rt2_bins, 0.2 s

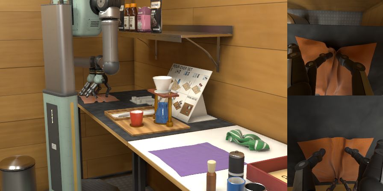R 248 77 842, 3 4 -100, -91 40 -1, 52, tips 0 -35 145, 23 102 129, 0 34 147, -23 103 129. L 328 260 817, 2 3 -100, 91 -41 0, 7, tips 0 11 144, 23 -97 134, 0 -14 146, -23 -97 134. Base. Camera -1278 -1833 1333, 70 69 -20, 70 -71 -1

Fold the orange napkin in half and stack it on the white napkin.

0 127 128 128 128 128 128 116 128 125 128 128 128 128 128 131 128 128 128 128 128 128 128 128 128 128 239 128 128 128 128 128 128 128 128 128 128 128 128 128 128 128
